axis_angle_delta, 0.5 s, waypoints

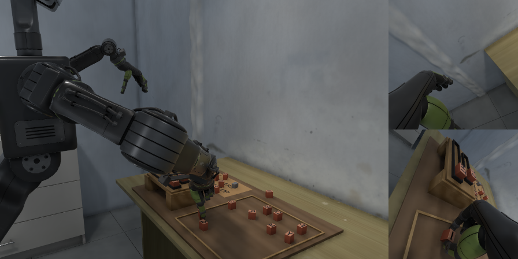R 420 -229 32, 19 -1 -98, 36 93 6, 9, tips 15 28 124, 16 60 125, 6 44 72, -10 40 64, -21 39 58. L 462 419 354, -1 0 -100, -100 -9 1, 96, tips 15 12 123, 21 -106 124, 4 -106 125, -13 -107 122, -28 -104 102. Base. Camera -33 -952 462, 50 84 -20, 86 -52 -1

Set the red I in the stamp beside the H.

right position: -0.3 1.4 4.0; rotation: 0.11 0.36 -0.93 0.8; gripper: 0.0; thumb: 0.1 1.1 -0.2; index: 0.1 -0.9 -0.3; middle: 0.0 0.0 -0.6; ring: 0.0 0.0 -0.6; little: 0.1 0.1 -0.4
left position: 0.0 0.0 0.0
base: -0.1 0.0 0.0
